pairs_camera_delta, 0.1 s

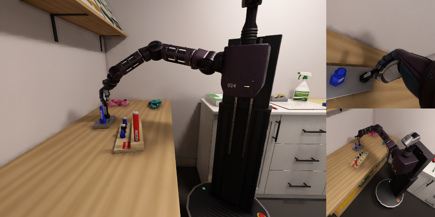R -359 -43 952, -1 96 27, -86 -15 49, 12, tips 13 26 105, 20 51 106, 5 50 105, -8 34 52, -18 34 47. Base. Camera 1146, 0 -96 -27

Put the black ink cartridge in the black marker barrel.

position x=+0 y=+0 z=+0 grip=+9 thumb thumb_x=+0 thumb_y=-3 thumb_z=+0 index index_x=+0 index_y=+7 index_z=+0 middle middle_x=+0 middle_y=+5 middle_z=+0 ring ring_x=+0 ring_y=+0 ring_z=+2 little little_x=+0 little_y=+0 little_z=+1
